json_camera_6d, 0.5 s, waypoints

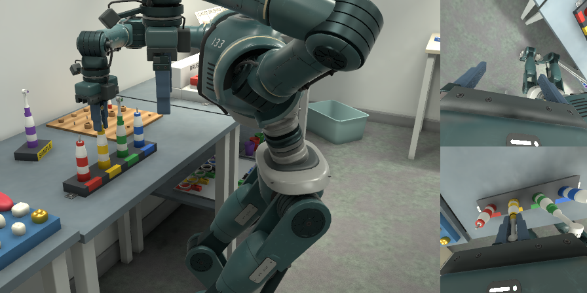R -308 -56 1197, -2 91 40, 44 -35 82, 13. L -95 -88 800, -1 92 40, -8 -40 91, 110. Base. Camera 1381, 1 -92 -40
{"right": {"position": [-0.308, -0.056, 1.197], "rotation": [-0.896, -0.193, 0.400, 0.443, -0.354, 0.823], "gripper": 0.013}, "left": {"position": [-0.095, -0.088, 0.800], "rotation": [-0.997, 0.019, -0.074, -0.075, -0.402, 0.912], "gripper": 0.110}, "base": [0.000, 0.000, 0.000]}

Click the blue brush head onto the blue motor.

{"right": {"position": [-0.308, -0.056, 1.197], "rotation": [-0.896, -0.193, 0.400, 0.444, -0.354, 0.823], "gripper": 0.023}, "left": {"position": [-0.095, -0.088, 0.800], "rotation": [-0.997, 0.018, -0.074, -0.075, -0.403, 0.912], "gripper": 0.110}, "base": [0.000, 0.000, 0.000]}
